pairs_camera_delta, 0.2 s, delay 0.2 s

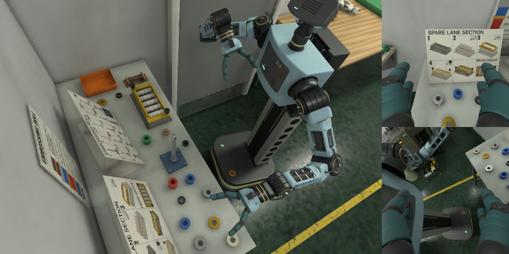R 204 -234 986, 39 90 21, -92 36 18, 112, tips 19 -66 131, 19 66 131, -19 66 131, -19 -66 131. L 113 306 824, -87 48 1, -42 -78 47, 112, tips 19 66 131, 19 -66 131, -19 -66 131, -19 66 131. Base. Camera 1893, 7 -55 -83

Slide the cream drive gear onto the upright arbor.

R: position x=+0 y=+0 z=+0 rotation rx=+0.0 ry=-0.1 rz=+0.0 | L: position x=+12 y=+24 z=+25 rotation rx=+1.2 ry=+0.1 rz=-2.9 grip=-20 thumb thumb_x=+0 thumb_y=-13 thumb_z=+0 index index_x=+0 index_y=+12 index_z=+0 middle middle_x=+0 middle_y=+12 middle_z=+0 ring ring_x=+0 ring_y=-12 ring_z=+0
